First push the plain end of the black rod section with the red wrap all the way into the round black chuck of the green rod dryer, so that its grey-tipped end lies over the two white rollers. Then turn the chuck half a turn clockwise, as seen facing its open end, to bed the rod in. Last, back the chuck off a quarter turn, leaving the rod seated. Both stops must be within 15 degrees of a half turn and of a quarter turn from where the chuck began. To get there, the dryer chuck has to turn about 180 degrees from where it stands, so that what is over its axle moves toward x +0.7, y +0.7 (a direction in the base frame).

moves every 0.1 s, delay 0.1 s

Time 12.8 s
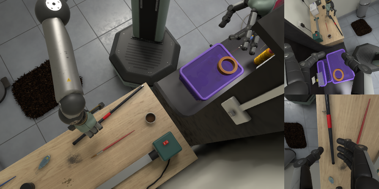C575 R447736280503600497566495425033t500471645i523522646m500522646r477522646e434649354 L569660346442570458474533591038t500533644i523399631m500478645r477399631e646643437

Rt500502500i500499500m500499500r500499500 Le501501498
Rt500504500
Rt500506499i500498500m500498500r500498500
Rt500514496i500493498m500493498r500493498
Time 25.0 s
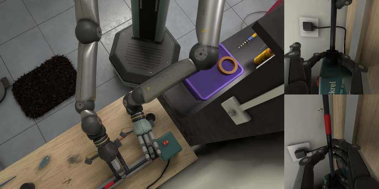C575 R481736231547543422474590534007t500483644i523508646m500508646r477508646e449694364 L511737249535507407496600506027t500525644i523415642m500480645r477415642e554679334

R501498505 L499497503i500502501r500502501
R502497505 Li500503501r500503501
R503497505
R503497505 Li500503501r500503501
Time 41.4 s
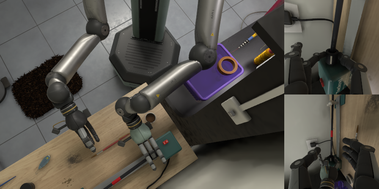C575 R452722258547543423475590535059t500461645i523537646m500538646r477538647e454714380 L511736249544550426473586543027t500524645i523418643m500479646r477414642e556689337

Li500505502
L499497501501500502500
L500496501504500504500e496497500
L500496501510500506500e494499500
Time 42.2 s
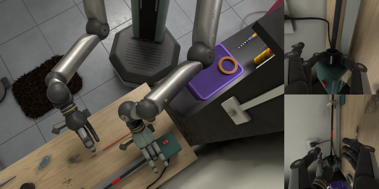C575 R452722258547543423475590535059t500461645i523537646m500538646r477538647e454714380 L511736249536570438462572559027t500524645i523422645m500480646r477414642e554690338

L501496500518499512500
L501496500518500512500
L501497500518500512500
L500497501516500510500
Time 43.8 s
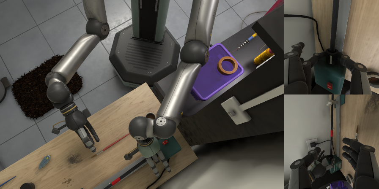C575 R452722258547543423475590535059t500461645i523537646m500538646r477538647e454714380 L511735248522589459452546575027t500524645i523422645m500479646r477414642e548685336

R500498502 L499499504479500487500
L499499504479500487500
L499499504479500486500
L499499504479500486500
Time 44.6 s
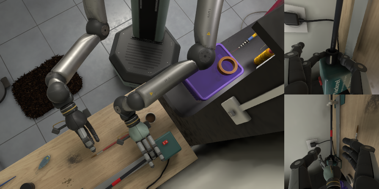C575 R452722258547543423475590535059t500461645i523537646m500538646r477538647e454714380 L510737249549532419483595527027t500524645i523422645m500479646r477414642e553686336

L499499503484500490500
L499498502488500493500
L500497502494500496500
hold
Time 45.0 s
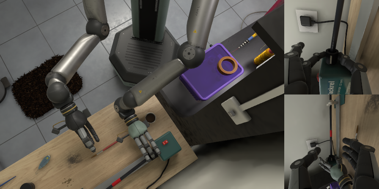C575 R452722258547543423475590535059t500461645i523537646m500538646r477538647e454714380 L510737249551502414499600502027t500524645i523422645m500479646r477414642e543686338

hold
Lt500485495m500522492
Lt500501500m500501500
Lm500499500
hold
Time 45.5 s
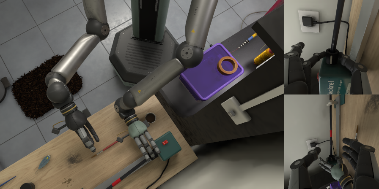C575 R452722258547543423475590535059t500461645i523537646m500538646r477538647e454714380 L510737249551502414499600501029t500526645i523422645m500479646r477414642e543686338

Lt500499500m500499500
Lt500499499m500498500
Lt500502499i500498499m500495500r500499499
Lt500503499i500488494m500494500r500492494
Lt500504499i500486492m500495500r500488491
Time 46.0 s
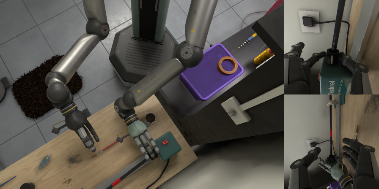C575 R452722259547543423475590535059t500461645i523537646m500538646r477538647e454714380 L510736249551502414499600502035t500529645i523422644m500476646r477414642e543686338

L500499502t500503500i500484490r500489492
L500499501501500501500t500500501i500486490r500491493
L500499501503500502500r500494495
L501498501506500503500t500499500i500494495
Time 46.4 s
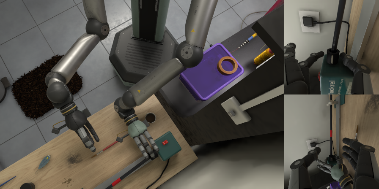C575 R452722258547543423475590535059t500461645i523537646m500538646r477538647e454714380 L510736250551503414499600502043t500532645i523404634m500472646r477401633e543686338

L501498501508500505500
L502498501508500506500r500499499e507498498
L501498501507500505500
L500498501504500503500t500497500m500503500
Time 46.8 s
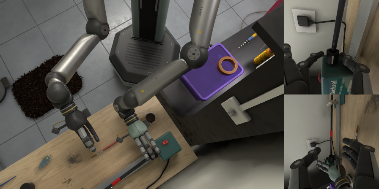C575 R452722258547543423475590535059t500461645i523537646m500538646r477538647e454714380 L510736250550515415492599513042t500531645i523398629m500472646r477398630e548685337

Lt500493500m500507500
Lt500490500m500510500
Lt500497499m500505499
Lt500489496i500504503m500515494r500504504
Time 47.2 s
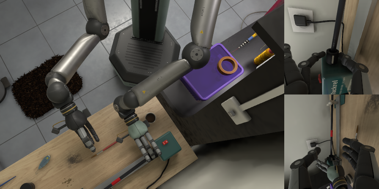C575 R452722258547543423475590535059t500461645i523537646m500538646r477538647e454714380 L510736250550520416489598517031t500526645i523398629m500478647r477398629e549685336

Lt500479492i500506505m500530486r500506505
Lt500472488i500506505m500537480r500506505
Li500506505r500506505
L500498502499500499500t500470487i500507505m500538479r500506505
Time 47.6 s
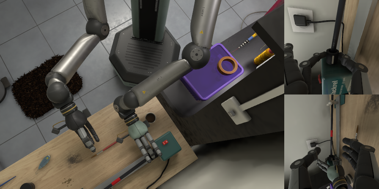C575 R452722258547543423475590535059t500461645i523537646m500538646r477538647e454714380 L510736249550520416489598516028t500525644i523403633m500480645r477403634e549685336

L500498502497500498500i500507504r500507505
L500499502494500496500i500507504
L500499502492500494500i500507504
L500499502491500494500i500506503r500504502
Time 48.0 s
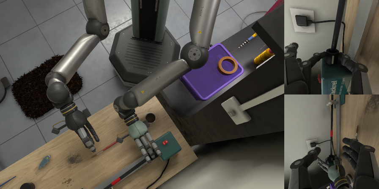C575 R452722258547543423475590535059t500461645i523537646m500538646r477538647e454714380 L510737249551514415492599512027t500525644i523411639m500480645r477410639e547685337

L500499502493500496500i500506503r500505503
L500498502496500498500
L500498502498500499500i500503502r500505502
hold
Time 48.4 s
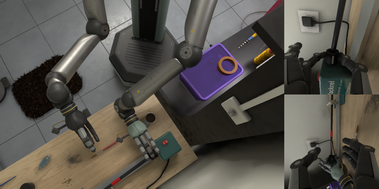C575 R452722258547543423475590535059t500461645i523537646m500538646r477538647e454714380 L510737249551502414499600502027t500525644i523418642m500481645r477415642e542686338

Li500503502m500537480r500503501
Li500503502r500504502
Lt500485495i500501501m500521492r500502501
Lt500501500i500498499m500501500r500499499
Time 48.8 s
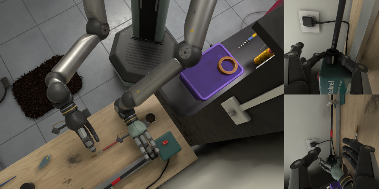C575 R452722258547543423475590535059t500461645i523537646m500538646r477538647e454714380 L510737249551502414499600501027t500525644i523421645m500480645r477420644e542686338

Lm500499500r500498499
hold
Lt500499500m500499500
Lt500500499m500499500
Lt500503500i500499499m500495500r500498499
Lt500505500i500489494m500493501r500489494
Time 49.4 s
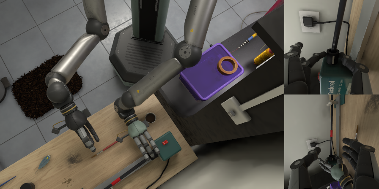C575 R452722258547543423475590535059t500461645i523537646m500538646r477538647e454714380 L510736250551502414499600501033t500528645i523419643m500478646r477418643e542686338

Lt500506500i500484490m500493501r500486492
Lt500503500i500484490r500487491
Lt500500501i500489492m500497500r500491493
Lt500499500i500494495
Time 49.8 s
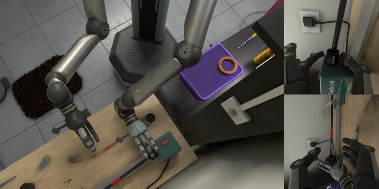C575 R452722259547543423475590535059t500461645i523537646m500538646r477538647e454714380 L510736250551501414499600501044t500533645i523405635m500471646r477404635e542686338

L500499504t500500501i500497497m500498500
L497498508t500501500m500498500
L493498513t500503500i500496496m500496500r500496497
L490498519i500496496
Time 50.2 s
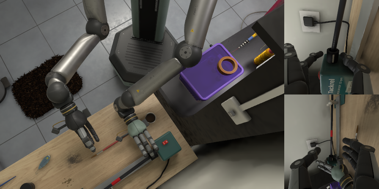C575 R452722258547543423475590535059t500461645i523537646m500538646r477538647e454714380 L509736251551502414499600501046t500533645i523401632m500469646r477403634e542686338

L488496522r500496496
L487492524t500503500m500497500r500496497
L486487525t500503500m500497500
L486482525t500503500m500497500
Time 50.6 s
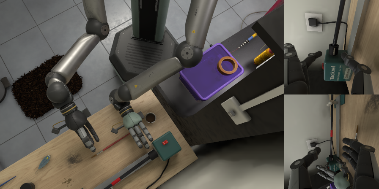C575 R452722258547543423475590535059t500461645i523537646m500538646r477538647e454714380 L504735260551502414499600501052t500536645i523401633m500466646r477399631e543688339

L488482522t500503500
L491486517m500498500
L495491511
L498495505
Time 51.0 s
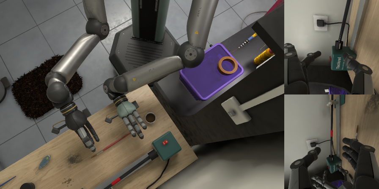C575 R452722259547543423475590535059t500461645i523537646m500538646r477538647e454714380 L498728269551502414499600501059t500539645i523401633m500463646r477398629e545690339

hold
hold
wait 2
L501500500
hold
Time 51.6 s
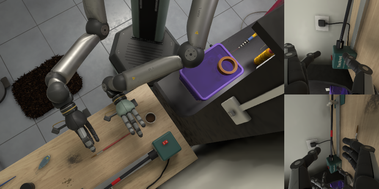C575 R452722258547543423475590535059t500461645i523537646m500538646r477538647e454714380 L498727270551502414499600501059t500539645i523401633m500462646r477398629e545690339

hold
hold
L502492499504500503500t500496500m500503500
L505485495509500506500i500497497m500506500r500501500
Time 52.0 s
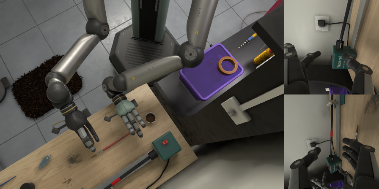C575 R452722258547543423475590535059t500461645i523537646m500538646r477538647e454714380 L498727270551502414499600502059t500539645i523401633m500462646r477398629e545690339

L508476489515499509500t500487498i500499499m500519497r500504504
R501499501 L510471486520499512500t500499500i500496496m500501500r500499500
L511471483521499514500t500501500i500498498
R501499501t500502500i500499500m500498500r500498500 L512473482521499514500
